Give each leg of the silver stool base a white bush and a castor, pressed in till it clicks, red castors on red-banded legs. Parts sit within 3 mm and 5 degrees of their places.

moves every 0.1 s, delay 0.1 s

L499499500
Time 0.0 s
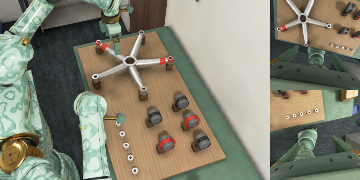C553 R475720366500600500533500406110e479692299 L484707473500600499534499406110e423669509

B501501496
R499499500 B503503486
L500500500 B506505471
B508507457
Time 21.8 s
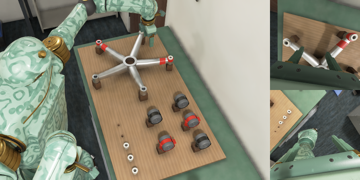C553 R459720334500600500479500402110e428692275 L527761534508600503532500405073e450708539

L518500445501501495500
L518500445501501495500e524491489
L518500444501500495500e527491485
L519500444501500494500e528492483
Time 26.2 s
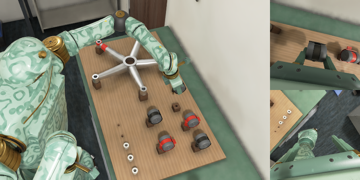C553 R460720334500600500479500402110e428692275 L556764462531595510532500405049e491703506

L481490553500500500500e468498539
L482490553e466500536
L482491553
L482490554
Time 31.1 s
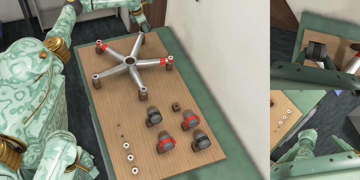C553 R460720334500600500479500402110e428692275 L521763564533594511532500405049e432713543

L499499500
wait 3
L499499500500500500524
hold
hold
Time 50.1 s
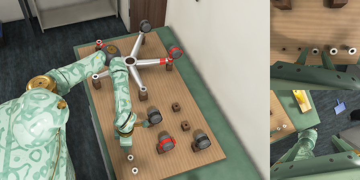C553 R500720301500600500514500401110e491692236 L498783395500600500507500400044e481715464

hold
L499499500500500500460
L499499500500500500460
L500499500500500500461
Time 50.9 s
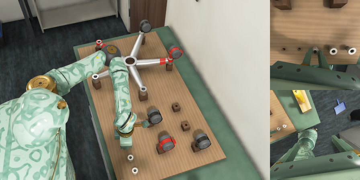C553 R500720301500600500514500401110e491692236 L498783395500600500507500400022e481715464

L504473514500498500500
L507475526500497500500
L512480539500496500500
L515483549500494500500
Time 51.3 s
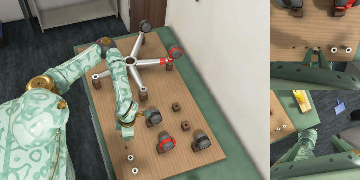C553 R500720301500600500514500401110e491692236 L500772403500600500510500400022e477708469

L516484553500493500500
L517485554501493500500
L517485554501494500500
L517485554501494500500
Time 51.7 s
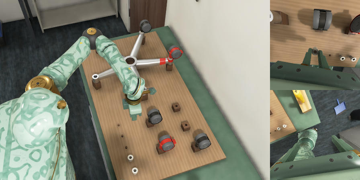C553 R500720301500600500514500401110e491692236 L507766425500600499519499402022e462705480

L516485554501493500500
L516485553501493500500
L517485552501494500500
L516486549500495500500
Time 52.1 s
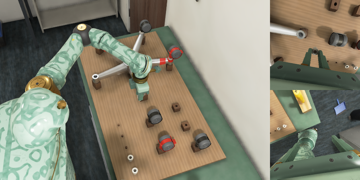C553 R500720301500600500514500401110e491692236 L514760447500600500528500404022e452704485

L513488540
L508492528501499500500
L504496513
L501498504
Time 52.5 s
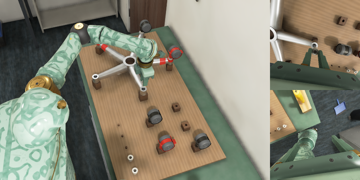C553 R500720301500600500514500401110e491692236 L518756462500600499532500405022e450704486

L500499500
hold
L500501499
L498507498
L497513498
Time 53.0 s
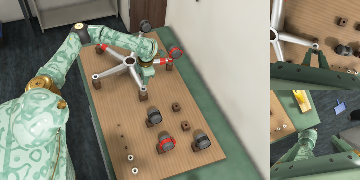C553 R500720301500600500514500401110e491692236 L518756462500600500532500405022e450704486

L497515499
L499514500
L500512500
L500510500
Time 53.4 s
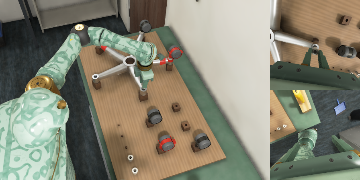C553 R500720301500600500514500401110e491692236 L518761462500600500532500405022e449706486

L499509500
L499510500
L500514500
L500517500
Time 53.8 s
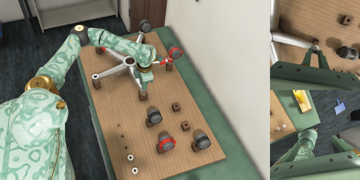C553 R500720301500600500514500401110e491692236 L517764462501600500532500405022e449707486

L500515500
L500517500
L500518500
L500517500
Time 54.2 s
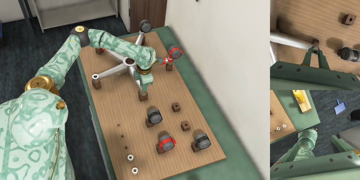C553 R500720301500600500514500401110e491692236 L517767462501600500532500405022e449709486

L500515500
hold
hold
L500507500
L500501500499500501522
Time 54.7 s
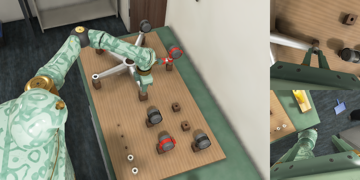C553 R500720301500600500514500401110e491692236 L517768462501600501532500405022e449709486

L500500500
hold
L500498499
L500497499
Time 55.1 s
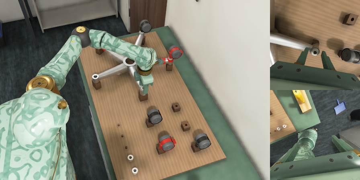C553 R500720301500600500514500401110e491692236 L518769462500600500532500405044e449709486

L499489498
L498481494
L496483483500501500500
L494492471500502500500
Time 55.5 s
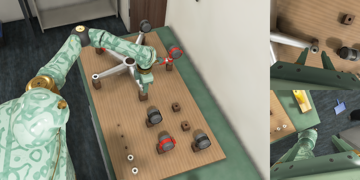C553 R500720301500600500514500401110e491692236 L517764461500600500532500405044e449707486

L492501459500504500500
L491507450500505500500
L489510445500505500500
L488510444500505500500
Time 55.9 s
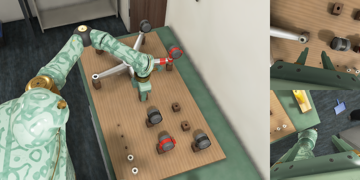C553 R500720301500600500514500401110e491692236 L515764445500600500527500404044e453706484

L489510445500506500500
L489511445499506500500
L489510444499506500500
L489510444499506500500
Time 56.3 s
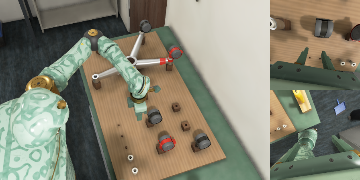C553 R500720301500600500514500401110e491692236 L511768425500600501520501402044e465707478

L489510445500506500500
L489510445500505500500
L489509446499505500500
L490509449499504500500
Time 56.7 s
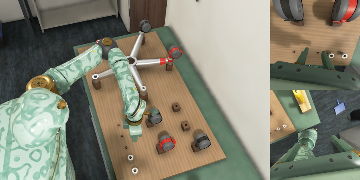C553 R500720301500600499514499401110e491692236 L506773399500600501511501401044e480707465

L492507459
L495504473
L497502486
hold
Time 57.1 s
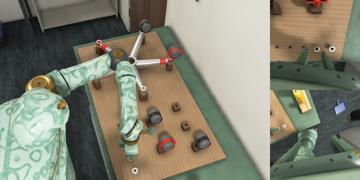C553 R500720301500600500514500401110e491692236 L503776382500600500508500400044e490708452

hold
hold
hold
hold
L500500501
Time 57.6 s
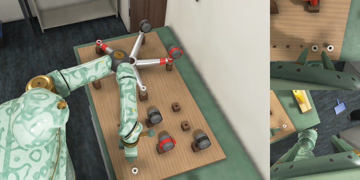C553 R500720301500600500514500401110e491692236 L503776380500600500508500400044e490709451

hold
hold
hold
L499508500
L499515500
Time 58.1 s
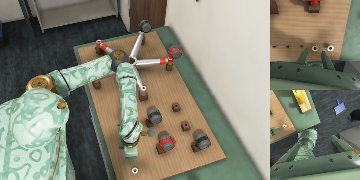C553 R500720301500600500514500401110e491692236 L503776381500600500508500400044e490709451

L499517500
L499513500
L499509500
L499504500
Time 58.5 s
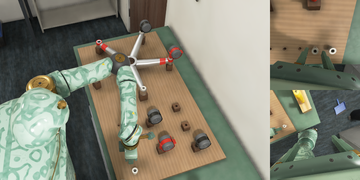C553 R500720301500600500514500401110e491692236 L503782381500600500508500400044e491713451

hold
L499500500
L499500500500500500460
L499500500500500500460
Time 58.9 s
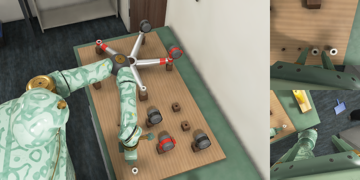C553 R500720301500600500514500401110e491692236 L503783381500600500508500400044e490714451

L500500500500500500467
hold
L500498500
L499489501
L498479503
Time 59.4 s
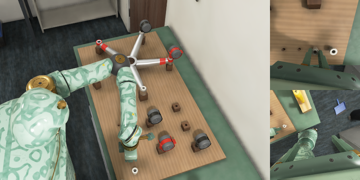C553 R500720301500600500514500401110e491692236 L502783381500600500508500400022e490714451

L496475511
L493478521500499500500
L490483535500498500500
L486488545500497500500e468495541
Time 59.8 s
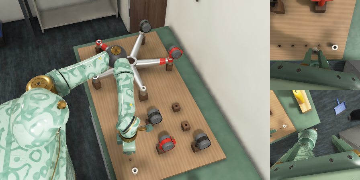C553 R500720301500600500514500401110e491692236 L500774387501600499509499400022e488707456

L484490550501496501500e462498543
L482491551501496501500
L482491551501496501500
L481491551500496501500
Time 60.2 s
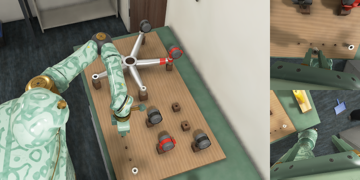C553 R500720301500600500514500401110e491692236 L494769407501600500514499401022e472705473

L481491552500496501500
L480491551501496500500
L480491551501496500500
L479491550501496501500
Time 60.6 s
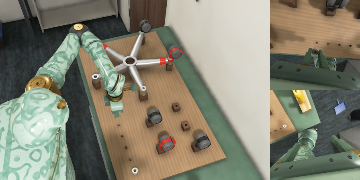C553 R500720301500600500514500401110e491692236 L486766428501600499519499402022e448706487

L478491550501495501500
L478491549501495500500
L477491548500496500500
L476491548500496501500
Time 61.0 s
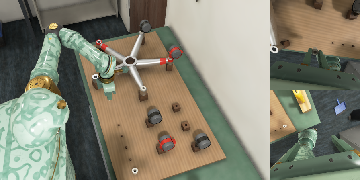C553 R500720301500600500514500401110e491692236 L477762448501600500526499403022e421709491

L476491549501496501500
L475491549501496501500e456511490
L475491548501497501500e461512488
L477492545e469511489
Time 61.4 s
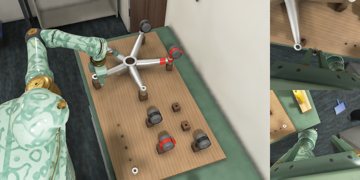C553 R500720301500600500514500401110e491692236 L468759466501600499530499405022e399713487

L482493535501499500500
L487495524
L493498512
hold
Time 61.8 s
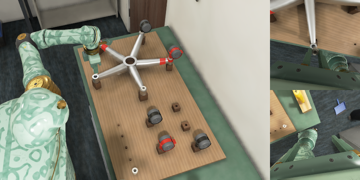C553 R500720301500600500514500401110e491692236 L460756481501600500532500405022e389717483

L500500501
hold
L499500500
L498506500
L497512500
